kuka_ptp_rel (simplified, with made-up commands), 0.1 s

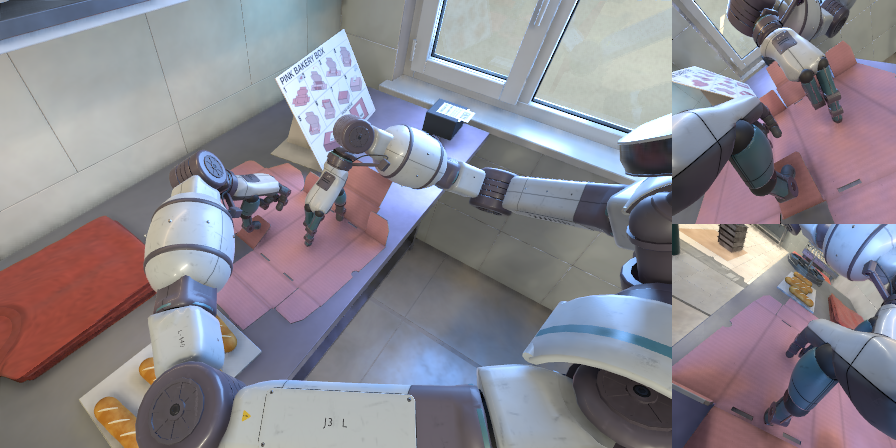R joints 86 21 -45 97 77 -87 -38, 707 55 21, 0 1 -100, -9 100 1, 69, tips 22 -4 153, 22 116 155, 9 54 90. L joints 104 43 -66 82 108 -69 -56, 816 148 41, 1 -12 -99, -7 99 -12, 36, tips 24 -19 138, 24 -95 139, 9 -54 93. Torso joints 289. Camera 237 505 738, 47 -49 -73, -69 -72 4

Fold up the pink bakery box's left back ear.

R: PTP_REL {A1 0.09, A2 -0.02, A3 0.04, A4 -0.05, A5 0.05, A6 -0.06, A7 0.00}
R: GRIP(66.9)
L: PTP_REL {A1 0.80, A2 1.35, A3 0.67, A4 0.44, A5 0.92, A6 -1.46, A7 -0.05}
L: GRIP(34.9)
L: SET_thumb({thumb_x 0.2, thumb_y -1.6, thumb_z 0.0})
SET_torso({t1 -1.0})
